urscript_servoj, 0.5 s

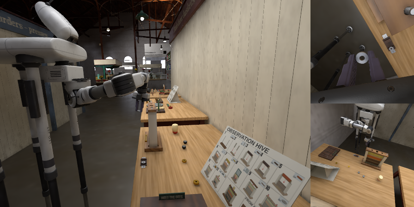R joints 41 102 -80 123 -64 91 13, 562 154 314, -19 3 -98, 92 -34 -19, 23. Torso joints 675. Base. Camera 635 -913 560, 4 98 -19, 100 -4 -3
servoj([0.7168, 1.7745, -1.4017, 2.1433, -1.1112, 1.5947, 0.2268])
rq_move(202)
set_torso([0.675])
set_base([0.000, 0.000, 0.0000])

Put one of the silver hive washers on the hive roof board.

servoj([0.5375, 1.8226, -1.3911, 1.8083, -1.0408, 1.7483, -0.2226])
rq_move(255)
